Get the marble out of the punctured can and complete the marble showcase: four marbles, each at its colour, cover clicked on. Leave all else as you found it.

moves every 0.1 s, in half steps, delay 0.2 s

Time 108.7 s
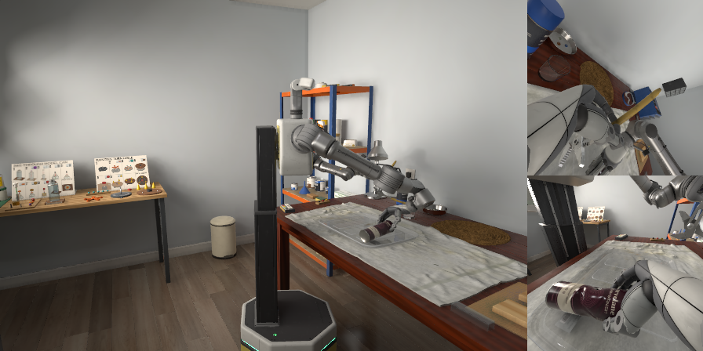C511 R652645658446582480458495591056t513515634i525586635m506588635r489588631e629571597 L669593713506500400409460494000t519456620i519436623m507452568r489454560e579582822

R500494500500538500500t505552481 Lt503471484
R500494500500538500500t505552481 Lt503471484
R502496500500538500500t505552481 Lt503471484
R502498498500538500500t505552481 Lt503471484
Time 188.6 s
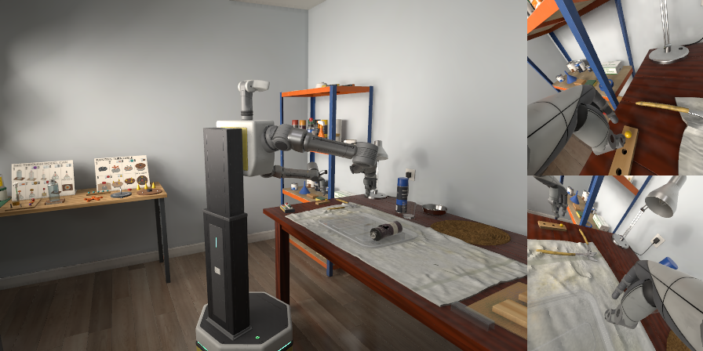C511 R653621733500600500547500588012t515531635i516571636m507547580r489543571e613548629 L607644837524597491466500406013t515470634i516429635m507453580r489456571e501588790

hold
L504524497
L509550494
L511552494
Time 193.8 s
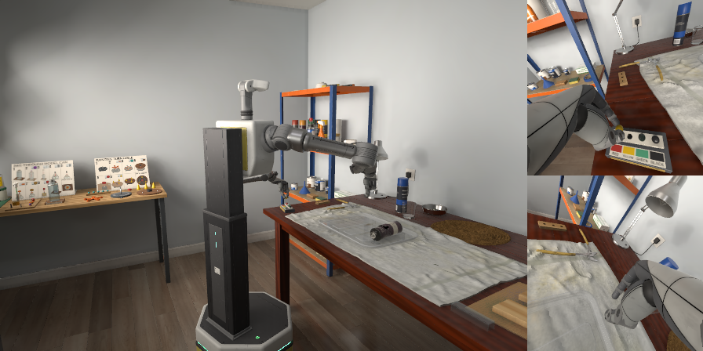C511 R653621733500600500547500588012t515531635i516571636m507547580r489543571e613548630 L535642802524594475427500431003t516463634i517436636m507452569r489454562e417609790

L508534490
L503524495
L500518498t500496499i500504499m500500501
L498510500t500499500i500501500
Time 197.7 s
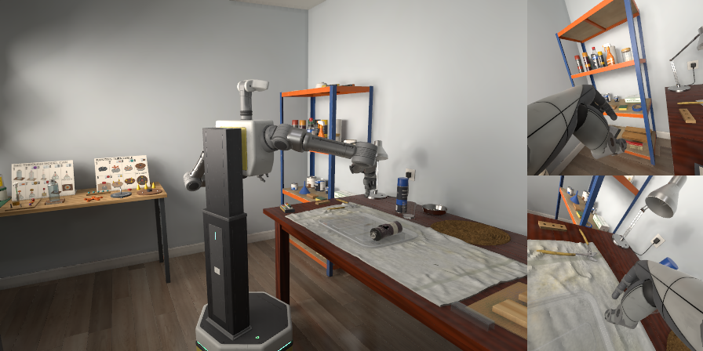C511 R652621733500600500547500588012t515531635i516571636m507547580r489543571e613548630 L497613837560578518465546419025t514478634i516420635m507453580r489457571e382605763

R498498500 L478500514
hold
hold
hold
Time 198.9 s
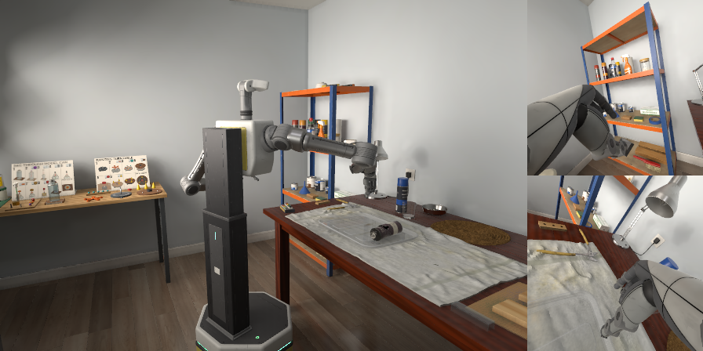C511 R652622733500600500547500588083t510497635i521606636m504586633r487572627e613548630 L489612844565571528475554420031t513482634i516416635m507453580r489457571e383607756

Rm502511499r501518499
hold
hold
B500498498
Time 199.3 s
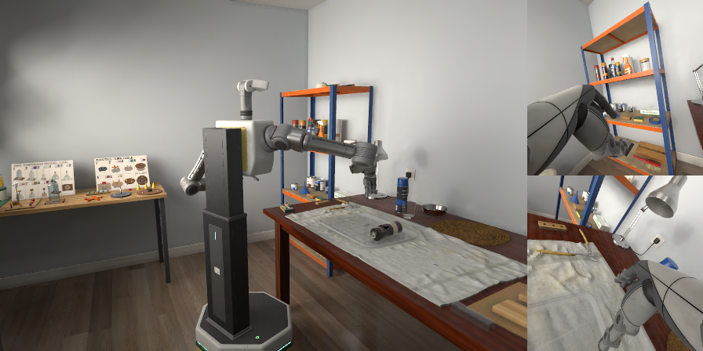C511 R652621733500600500547500588104t509490633i525612635m506612635r488612632e613548630 L489612844565571528475554420031t513482634i516416635m507453580r489457571e383607756

B498492494
B496484487
B493475479
B491467472
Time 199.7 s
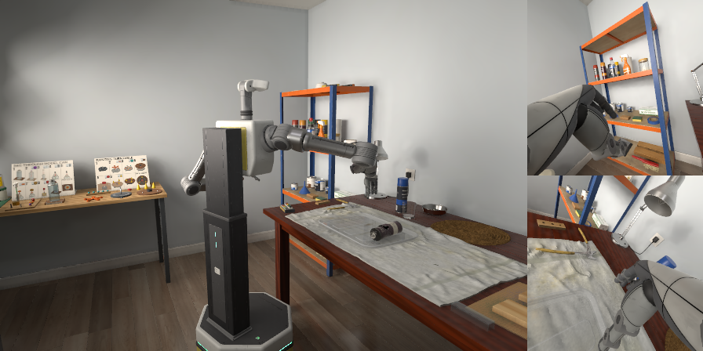C511 R654621728500600500548500588104t509490633i525612635m507613635r489613632e614548624 L493612842566571526474554420031t513482634i516416635m507453580r489457571e386607754

B488459466
B486453460
B484447455
B483441450
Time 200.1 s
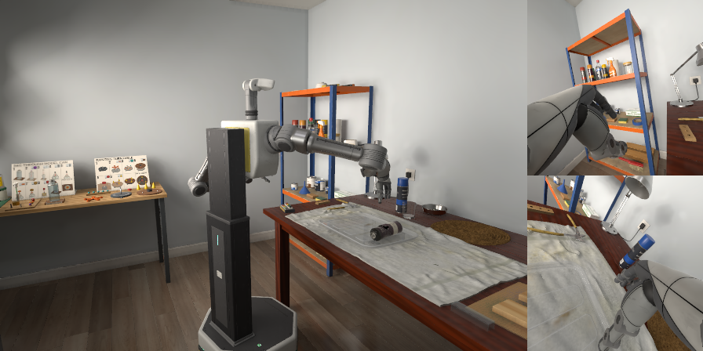C511 R666622694500600500557500583104t509490633i525612635m507613635r489613632e615548595 L516612822568571520466554423031t513482634i516416635m507453580r489457571e400607746

B481437447
B480435444
B479433442
B479431440
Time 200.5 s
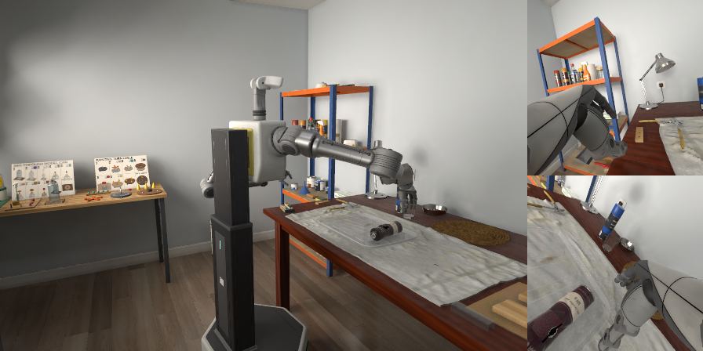C511 R676622638500600500568500573104t509490633i525612635m507613635r489613632e610548549 L548612788570571509455554429031t513482634i516416635m507453580r489457571e422607731

B479431441
B479432442
B480434444
B481437447
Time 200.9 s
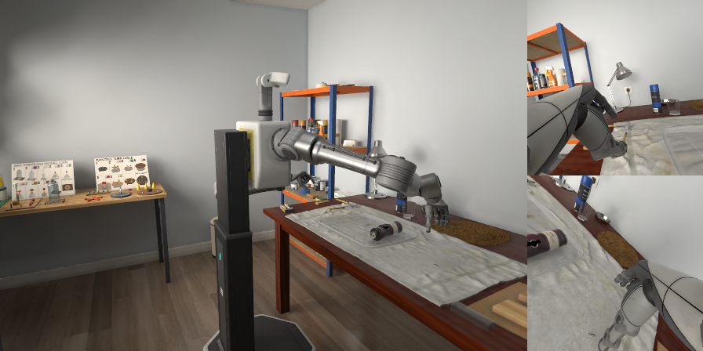C511 R677622575500600501580500560104t509490633i525612635m507613635r489613632e597548498 L577612745570571497443554438031t513482634i516416635m507453580r489457571e443607711

B483443451
B484448455
B487454460
B489460466
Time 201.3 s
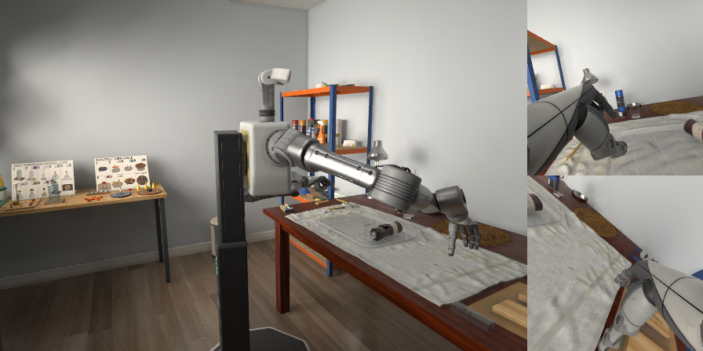C511 R670622522500600501588500548104t509490633i525612635m507613635r489613632e579548458 L595611704569571487435554447031t513482634i516416635m507453580r489457571e458607691

B491468473
B493476480
B496485487
B498493494
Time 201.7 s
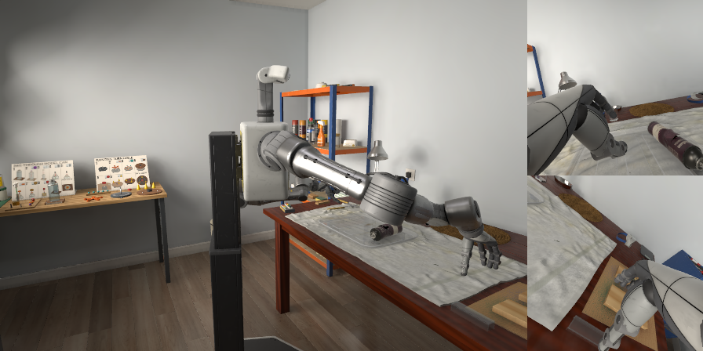C511 R662622492500600501592500540104t509490633i525612635m507613635r489613632e566548436 L603611680568571481431554453031t513482634i516416635m507453580r489457571e465607678

hold
hold
hold
hold
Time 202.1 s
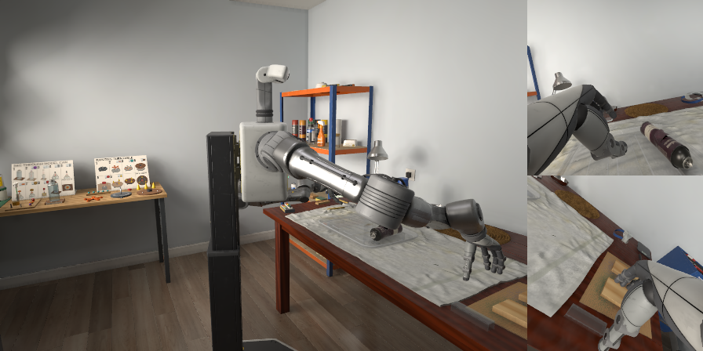C511 R661621489500600500592500539104t509490633i525612635m507613635r489613632e565548434 L604612678568571480430554453031t513482634i516416635m507453580r489457571e466607677

R496510499t500503500i500497500m500498500r500499500
R496522503t501505501i500495501m500494501r500496500
R497526505t501506500i500494500m500494500
R496526503t501506500i500495500m500495500r500495500
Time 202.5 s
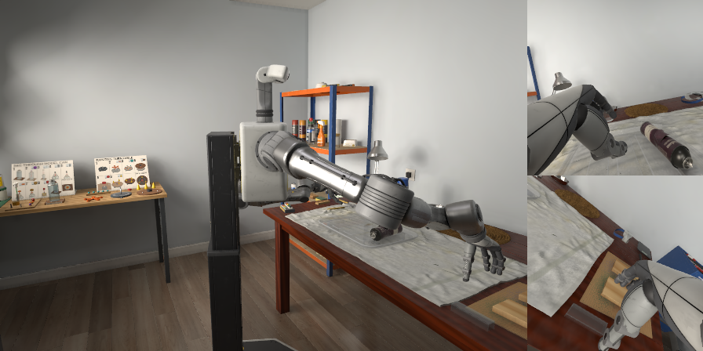C511 R660624489500600500592500539100t509493633i524609635m507610635r489611632e565550434 L604612678568571480430554453031t513482634i516416635m507453580r489457571e466607676

R496526501500498500500t501505500i500496500m500495500r500496500
R496528501t501505500i500495500m500495500r500495500
R496526503t501505500i500495500m500495500r500496500
R496526503t501506500i500496500m500495500r500495500
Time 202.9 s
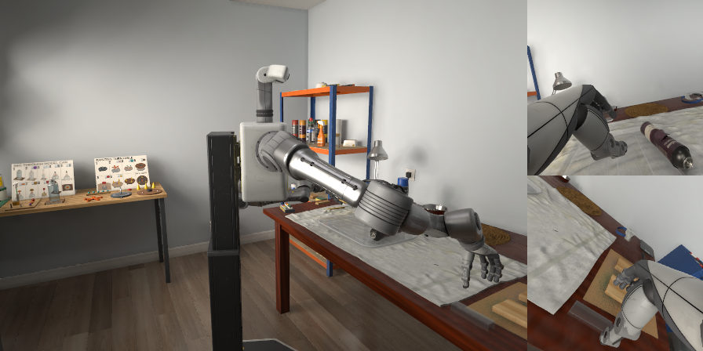C511 R660630489500600500592500540086t510500634i524602636m506603635r489605632e565553435 L604612678568571480430554453031t513482634i516416635m507453580r489457571e466607676

R496526503t501506500i500495500m500495500r500496500
R494528501t501506500i500495500m500495500r500495500
R496526501t501506500i500495500m500495500r500493500
R496526501t501505500i501495500m500494500r500491500
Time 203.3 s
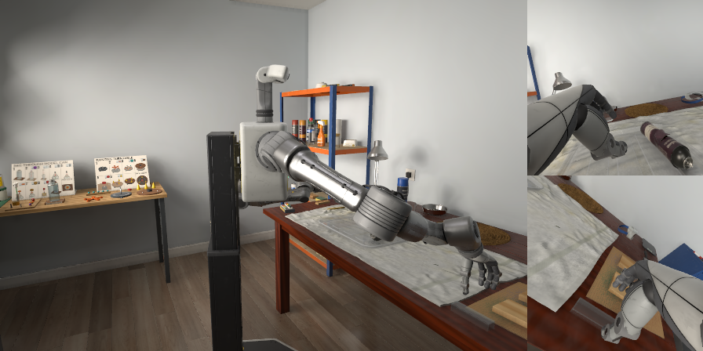C511 R660636490500600500592500540072t512508634i524595635m506597635r489599632e565557436 L604612678568571480430554453031t513482634i516416635m507453580r489457571e466607676

R496526503500498500500t501505500i501495500m500495500r500490500
R496526503t501504501i500495500m500495500r500495500
R496516501i500496500m500495500r500497500
Rt500504500m500499500
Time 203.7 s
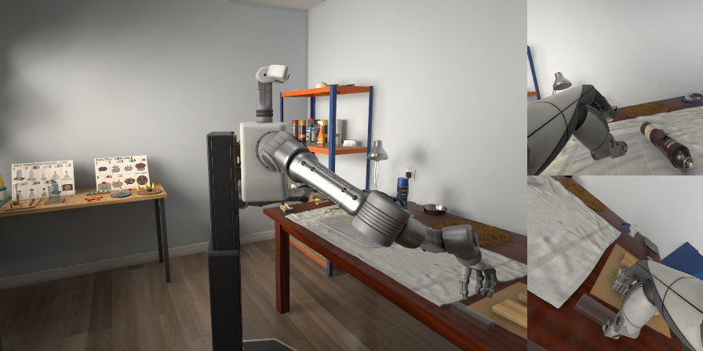C511 R659642490500600500591500541059t513514634i525589635m506590635r489588632e565561438 L604612678568571480430554453031t513482634i516416635m507453580r489457571e466607676

Rt500500499m500499500
Rt500501500i500498500m500499500
Rt500499500i500499500
hold
R500496500
hold
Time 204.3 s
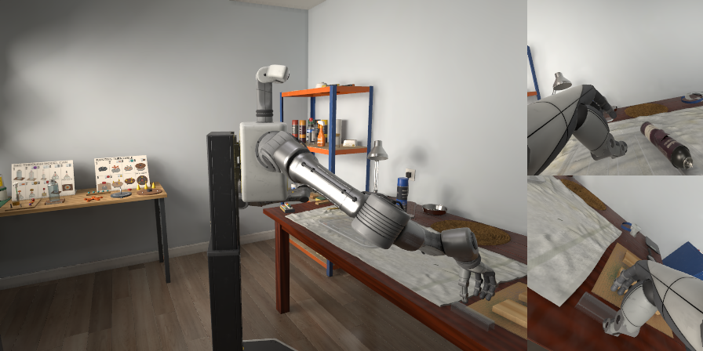C511 R659643490500600500591500541054t513516634i525586635m506587635r489587632e564561438 L604612678568571480430554453031t513482634i516416635m507453580r489457571e466607676

hold
hold
R498520500r500497500
R498542500t500505500i500497500m500498500r500495500
R498552500t500501500i500498500r500499500
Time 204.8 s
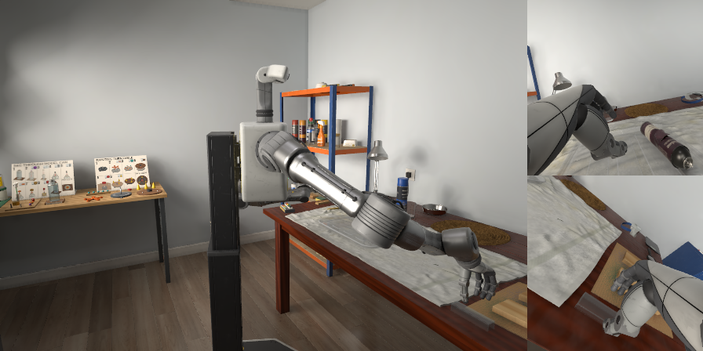C511 R659643490500600500591500541055t513516634i525586635m506587635r489587632e565562439 L604612678568571480430554453031t513482634i516416635m507453580r489457571e466607676

R500546498t500503500i500497500m500496500r500498500
R498538498t500506499i500496499m500498499
R498528500t500501500i500499500m500499500
R498514500t500502500i500498500m500499500
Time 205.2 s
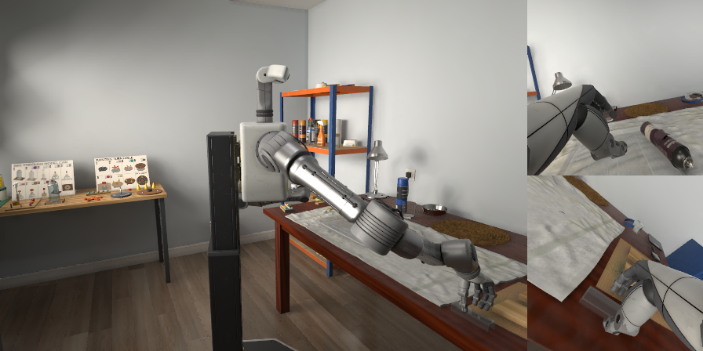C511 R660653490499600501591500541049t513519634i525583635m506583635r489584632e565568442 L604612678568571480430554453031t513482634i516416635m507453580r489457571e466607676

Rt500509499i499494500m500496500
Rt500499500i500501500m500499500
Rt500498500i500500501m500499500r500498500
Rt500500501i500497500m500497500r500494500
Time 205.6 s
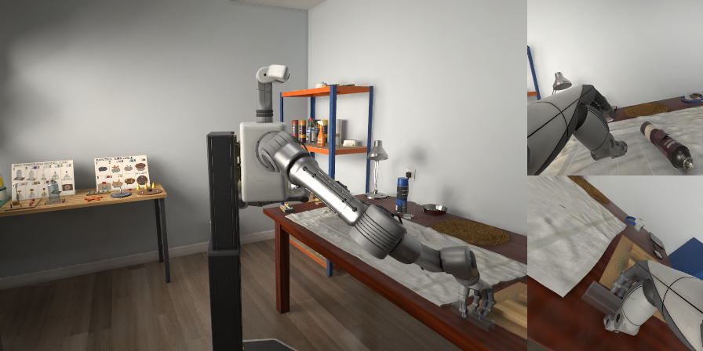C511 R659656490500600500591500541038t515525633i525578635m506581635r489583632e565570443 L604612678568571480430554453031t513482634i516416635m507453580r489457571e466607676

Rm500495500
Rt501504500i500494499r500494500
Rt501504500i500495500m500495500r500494500
Rt501504500m500495500r500494500
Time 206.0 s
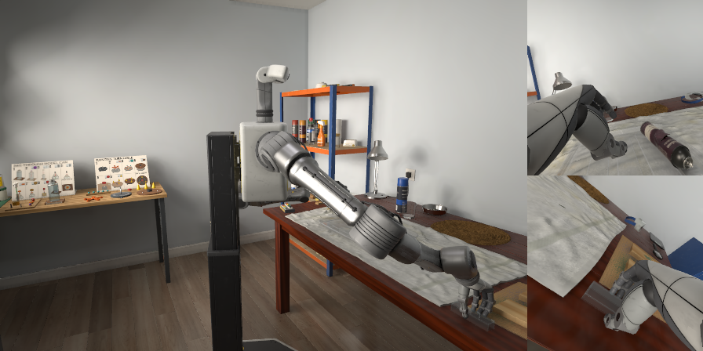C511 R659656490500600500591500541036t514525634i525575635m506577635r489577632e565570443 L604612678568571480430554453031t513482634i516416635m507453580r489457571e466607676

Ri500501500m500495500r500494500
Rt500499500m500495500r500499500
Rt500504499i500497500m501500500r500498499
Rt501513497i500492499m500499499r500497499
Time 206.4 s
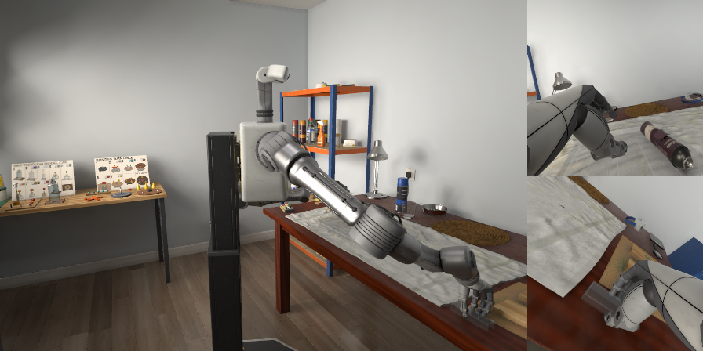C511 R659656490500600500591500541030t515526634i525573635m506572635r489571632e565570443 L604612678568571480430554453031t513482634i516416635m507453580r489457571e466607676

Rt502521494i499489497m500497498
Rt502523494i499489497m500494498r500496499
Rt502522494i499488497
Rt502521494
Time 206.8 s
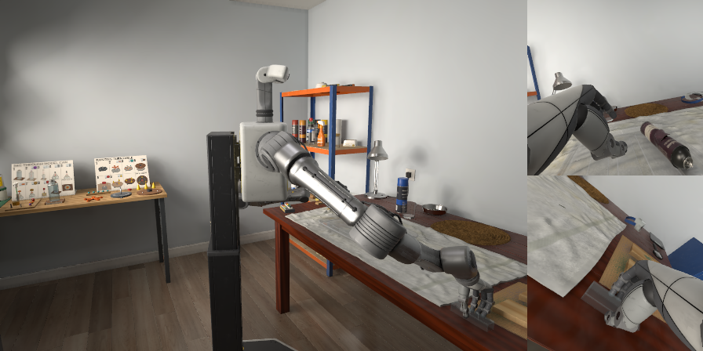C511 R659656490500600500591500541028t515528634i525571635m506572635r489571632e565570443 L604612678568571480430554453031t513482634i516416635m507453580r489457571e466607676

Rt502521494
Rt502521494
Rt502521494
R498494500t502521494i498488496
R498476500t502521494
R497452505t502521494
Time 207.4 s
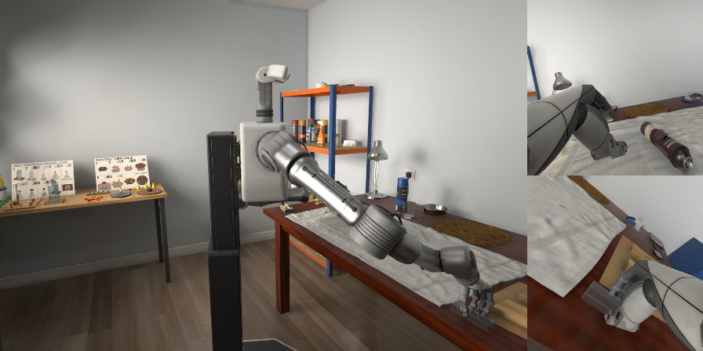C511 R659656490500600500591500541027t515528634i525571636m507571635r489571632e565570443 L604612678568571480430554453031t513482634i516416635m507453580r489457571e466607676

R496440523500504498500t502521494e504476489
R497440547500510500500t502521494
R496452574500514500500t502521494
R496466594500518500500t502521494
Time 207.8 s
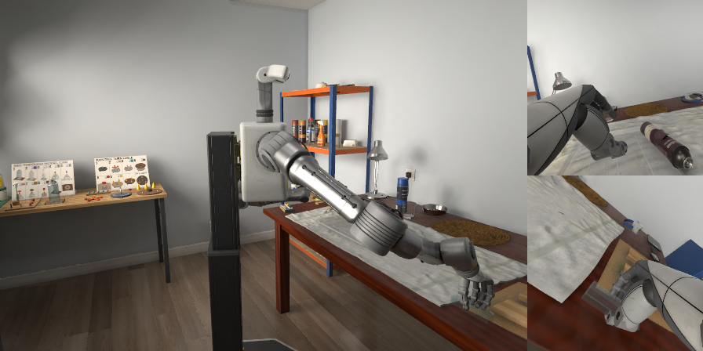C511 R659647493500600500592500539027t515528634i525571635m507571635r489571632e565566441 L604612678568571480430554453031t513482634i516416635m507453580r489457571e466607676

R493476603500520500500t502521494
R496476605500520500500t502521494
R494476605500520500500t502521494
R494476605500520500500t502521494e540534570
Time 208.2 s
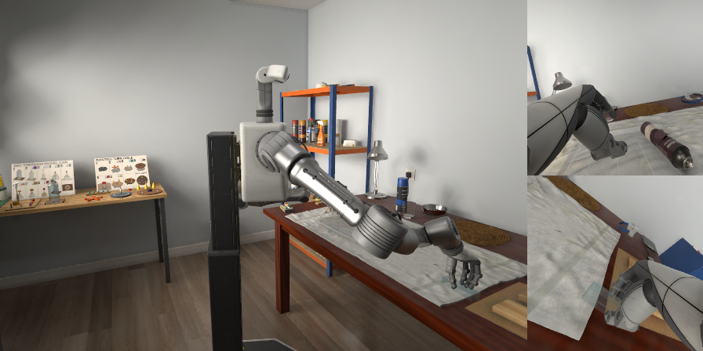C511 R659640512500600500597500526027t515528634i525571635m507571635r489571632e569574449 L604612678568571480430554453031t513482634i516416635m507453580r489457571e466607676

R494478605498520500500t502521494e541528576
R494478605498520500500t502521494e542526582
R494476605500520500500t502521494e539526588
R495476603500520498500t502521494e538522592
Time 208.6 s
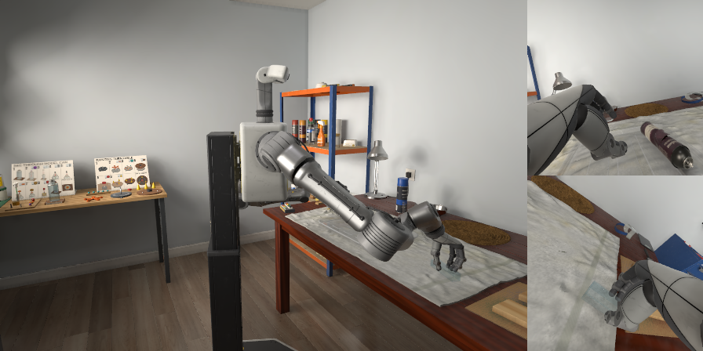C511 R658636535500600500599500511027t515528634i525571635m507571635r489571632e577581465 L604612678568571480430554453031t513482634i516416635m507453580r489457571e466607676

R495476603500520498500t502521494e535516597
R493478603500520500500t502521494e534512601
R493476603500520500500t502521494e531506606
R493476601500520500500t502521494e527502609
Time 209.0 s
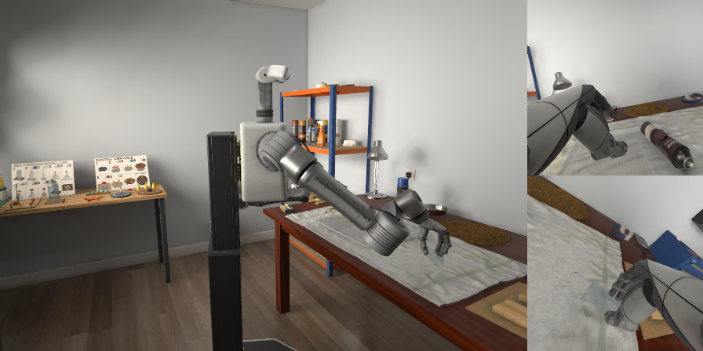C511 R658631557500600500600500496027t515528634i525571635m507571635r489571632e585585485 L604612678568571480430554453031t513482634i516416635m507453580r489457571e466607676

R493476601500520500500t502521494e522496614
R493476601500520500500t502521494e518492617
R495476603500520498500t502521494e514484617
R495476601500522498500t502521494e509478620
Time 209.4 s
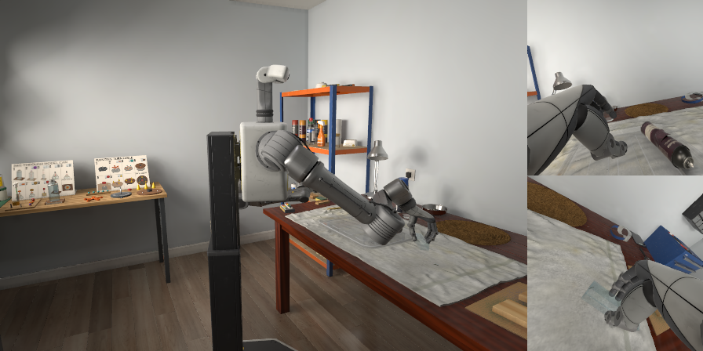C511 R657627579500600500598500481027t515528634i525571635m507571635r489571632e590584508 L604612678568571480430554453031t513482634i516416635m507453580r489457571e466607676

R493476601500522500500t502521494e503470622
R492476595500518500500t502521494m499494498
R495484558500510498500t502521494
R498492519t502521494
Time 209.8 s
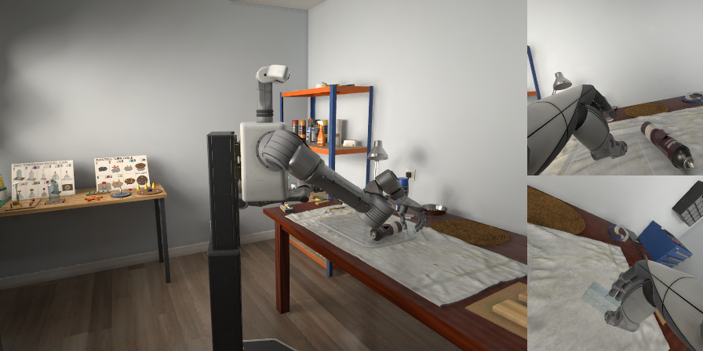C511 R656622601499600500594501466027t515528634i525571635m507571635r489571632e591579533 L604612678568571480430554453031t513482634i516416635m507453580r489457571e466607676

Rt502521494
R499498494502500500500t502521494m500495498
Rt501521494
Rt501521494 B499504503
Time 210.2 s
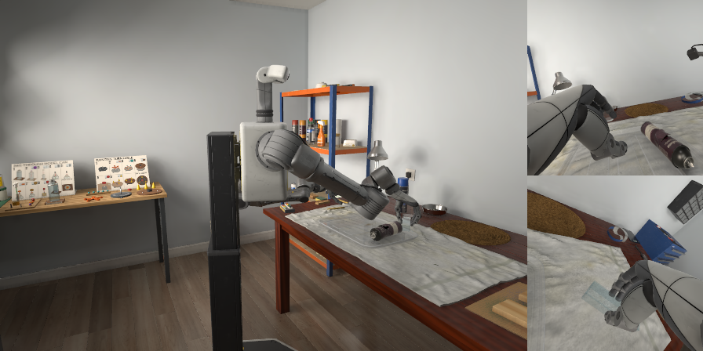C511 R656621606500600499593500463027t515528634i525571635m506571635r489571632e591578536 L604612678568571480430554453031t513482634i516416635m507453580r489457571e466607676

Rt501521494 B498511508
R496498501t501521494 B496519513
Rt501521494 B494526519
Rt501521494 B492533524
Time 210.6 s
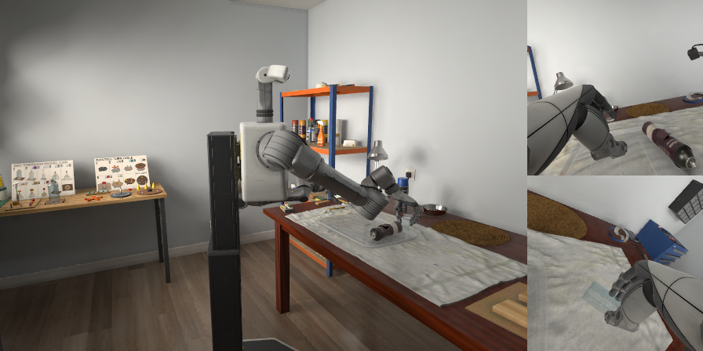C511 R655621610500600500593500464027t515528634i525571635m506571635r489571632e590578542 L602612682568571482431554452031t513482634i516416635m507453580r489457571e462607680

Rt501521494 B490540529
Rt501521494 B489546534
Rt501521494 B487551539
Rt501521494 B486555542
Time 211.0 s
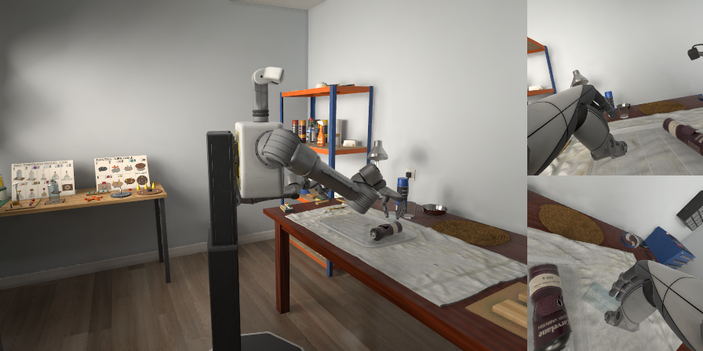C511 R646621638500600500596500471027t515528634i525571635m506571635r489571632e587578567 L588612705569571487435554447031t513482634i516416635m507453580r489457571e448607693

Rt501521494 B485560544
Rt501521494 B484563546
Rt501521494 B483565548
Rt501521494 B482566550
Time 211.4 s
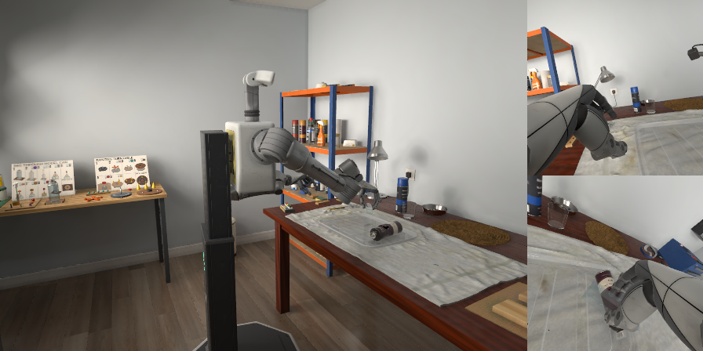C511 R628621681500600500599500483027t515528634i525571635m506571635r489571632e578578604 L562612740570571495442554439031t513482634i516416635m507453580r489457571e424607711

Rt501521494 B483566550
Rt501521494 B483566549
Rt501521494 B483564548
Rt501521494 B484562546
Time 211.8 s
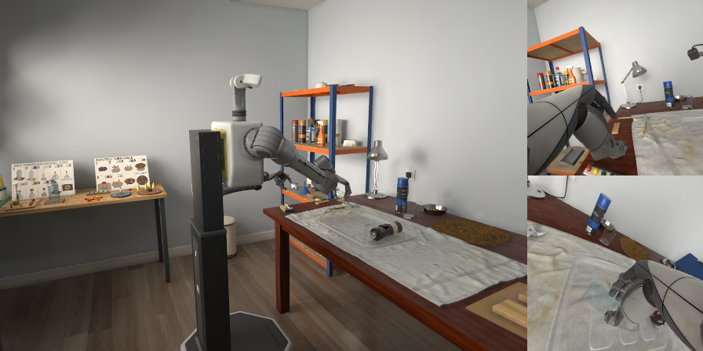C511 R600621727500600500600500498027t515528634i525571635m506571635r489571632e562578644 L526612777570571505451554431031t513482634i516416635m507453580r489457571e394607728

Rt501521494 B485558543
Rt501521494 B486554540
Rt501521494 B488549537
Rt501521494 B490543533
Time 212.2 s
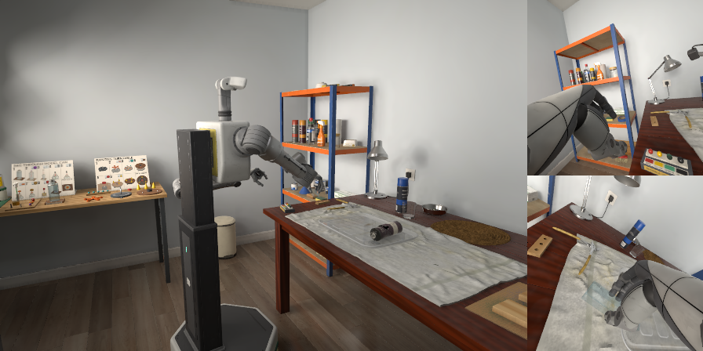C511 R569621766500600500599500511027t515528634i525571635m506571635r489571632e543578677 L489612805569571515461554426031t513482634i516416635m507453580r489457571e365607739

Rt501521494 B491537528
Rt500521494 B492530522
Rt500521494 B495523517
Rt500521494 B497515511
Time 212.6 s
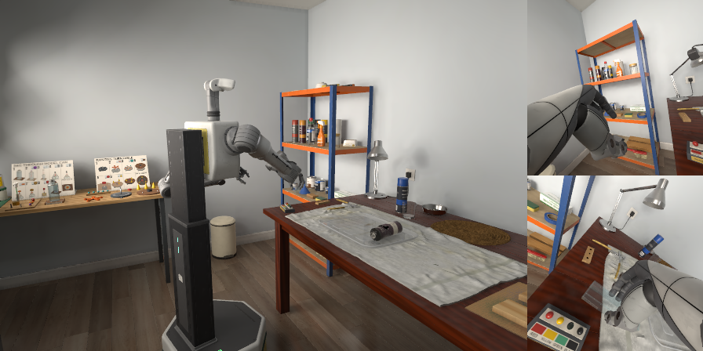C511 R545621790500600500598500520027t515528634i525571635m506571635r489571632e528578697 L462612821567571521468554422031t513482634i516416635m507453580r489457571e346607744

Rt500521494 B498507506
Rt500521494
Rt500521494
Rt500521494
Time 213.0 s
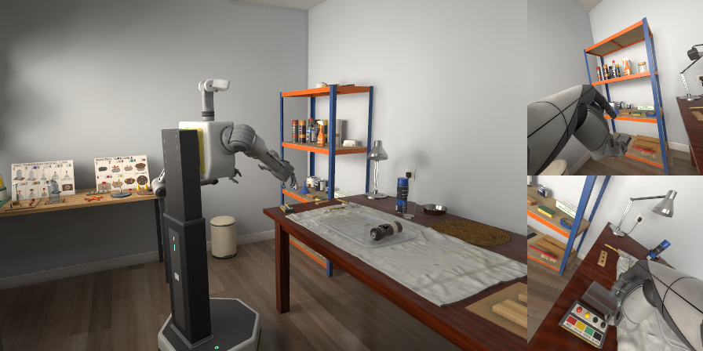C511 R537621797500600500597500523027t515528634i525571635m506571635r489571632e524578702 L453612826567571523470554421031t513482634i516416635m507453580r489457571e341607745

Rt500521494
Rt500521494
Rt500521494
Rt500521494
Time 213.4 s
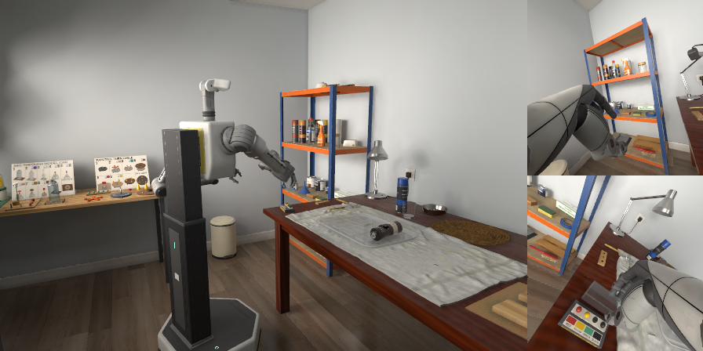C511 R537621796500600500597500523027t515528634i525571635m506571635r489571632e524578702 L453612825567571523470554421031t513482634i516416635m507453580r489457571e341607745

Rt500521494
Rt500521494
Rt500521494
R500506498t500521494
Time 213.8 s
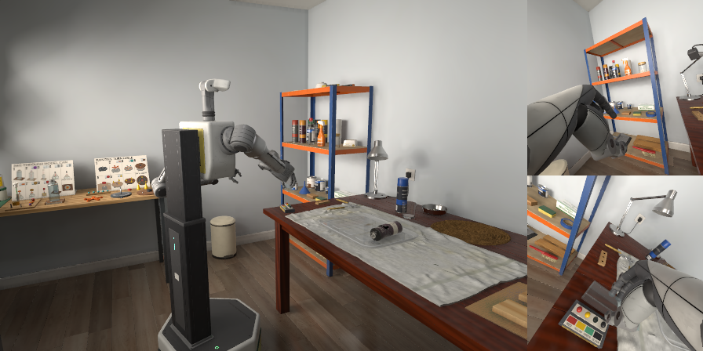C511 R538621796500600500597500523027t515528634i525571635m506571635r489571632e524578702 L453612825567571523470554421031t513482634i516416635m507453580r489457571e341607745

R502530498t500521494
R504554497t500521494
R504564499500502500500t500521494
R504564499t500521494
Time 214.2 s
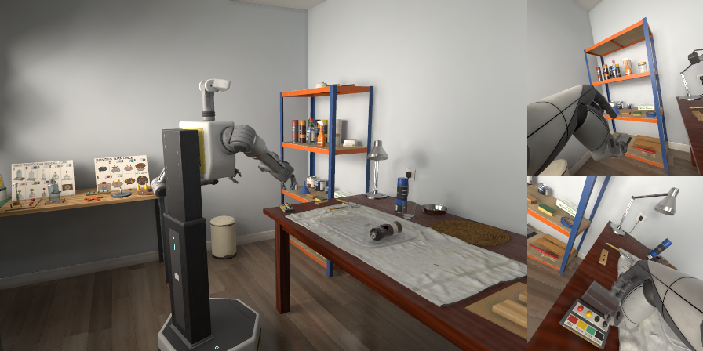C511 R538627796500600500597500523027t515528634i525571635m506571635r489571632e522580701 L453612825567571523470554421031t513482634i516416635m507453580r489457571e341607745

R502562500t500521494e487506505
R502554500t500521494e497494507
R504528497t500521494e501492506
R501508496t499521494
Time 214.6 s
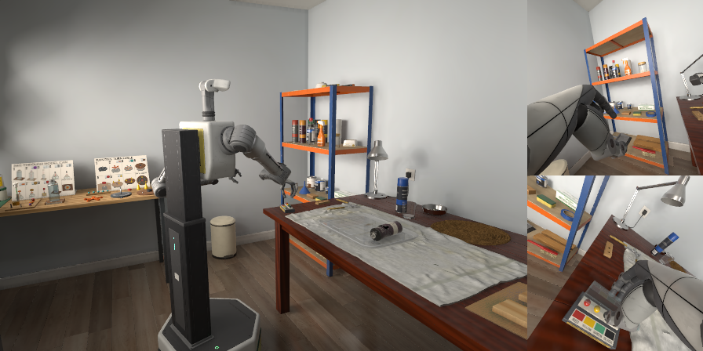C511 R538641797500600499598500522027t515528634i525571635m506571635r489571632e520581702 L453612825567571523470554421031t513482634i516416635m507453580r489457571e341607745

Rt499521494
Rt499521494
Rt499521494
Rt499521494
Rt499521494
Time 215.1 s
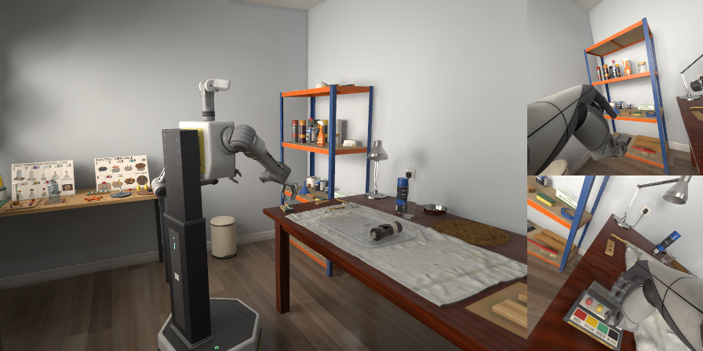C511 R539642797500600500598500522027t515528634i525571635m506571635r489571632e520581702 L453612825567571523470554421031t513482634i516416635m507453580r489457571e341607744

Rt499521494
Rt499521494
Rt499521494
Rt499521494
Rt499521494
R501512496500498500500t499521494
R503532495500494500500t499521494
R502536498t499521494
R502524498t499521494e497498505
R500516498t499521494e501492506
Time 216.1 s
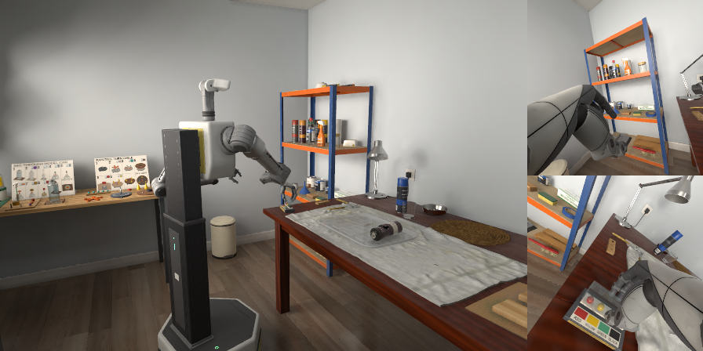C511 R539647797500600499597500524027t515528634i525571635m506571635r489571632e518583702 L453612825567571523470554421031t513482634i516416635m507453580r489457571e341607745

R499514496t499521494e499492506
R499510496t499521494e497496505
Rt499521494
Rt499521494
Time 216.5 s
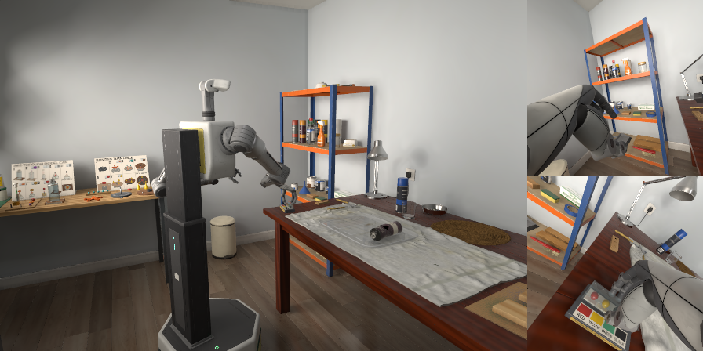C511 R539651797500600500597500525027t515528634i525571635m506571635r489571632e519581703 L453612825567571523470554421031t513482634i516416635m507453580r489457571e341607745

Rt499521494
Rt499521494
Rt499521494
Rt499521494
Rt498521494
Rt498521494
Rt498521494
Rt498521494
Rt498521494
Rt498521494
Rt498521494
Rt498521494
Rt498521494
R499504496t499524493i499486496m500494498r500496499
R499510496t501536486i498479492m500490496r500494498
R500518498t502540484i498477491m500489496r500493498e491496506
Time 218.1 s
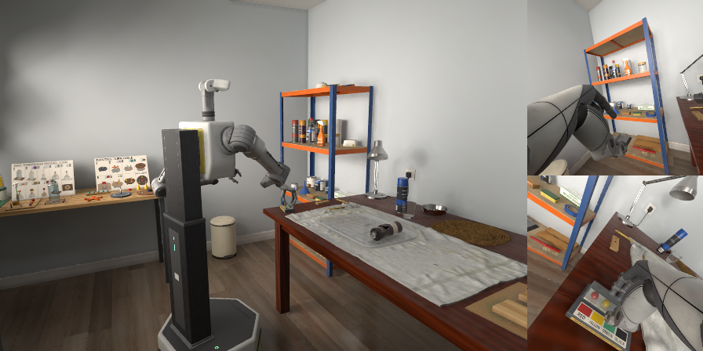C511 R539651797500600500597500525027t515528634i525571635m506571635r489570632e519581703 L453612825567571523470554421031t513482634i516416635m507453580r489457571e341607745

R499526496t502540483e491494508
R499530496t502541483e491498508
R500532498t505541482r500494498e489504504
R499530496t505541482i496478492e490508502
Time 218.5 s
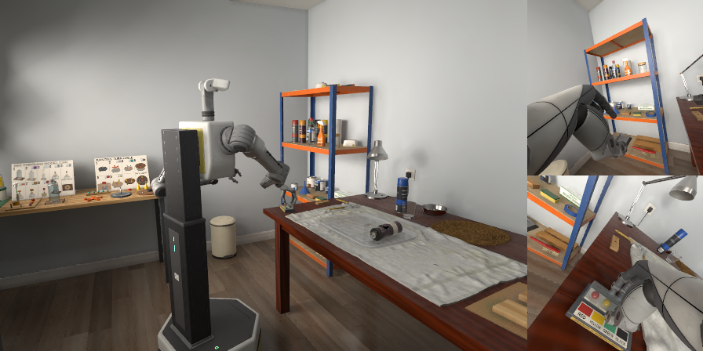C511 R539651797501600500597499525026t515528634i526570635m506570634r489570631e519580704 L453611825567571523470554422031t513482634i516416635m507453580r489457571e342607745

R499520496t505541482r500495499
R499508496t505541483
R499498496t505541483
R499488496t505541483
